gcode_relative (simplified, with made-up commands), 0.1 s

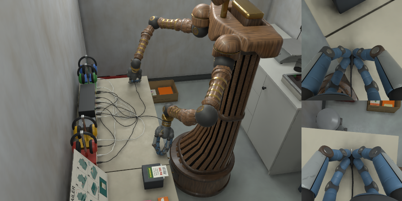R 574 -410 22, 4 -50 -87, -76 54 -35, 15, tips 0 -17 177, 16 0 176, 2 18 178, -18 -2 178. L 481 426 24, 24 44 -86, 91 20 35, 15, tips 0 17 178, 16 0 177, 2 -17 178, -18 2 178. Base. Camera 723 1539 1381, -12 -76 -63, -99 15 1

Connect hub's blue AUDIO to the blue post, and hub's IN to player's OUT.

T1 G91 G1 X8.1 Y4.2 Z1.0 A-0.1 B0.1 C2.8 S13.7
T2 G91 G1 X7.0 Y-4.6 Z1.8 A0.3 B0.0 C-2.7 S13.1
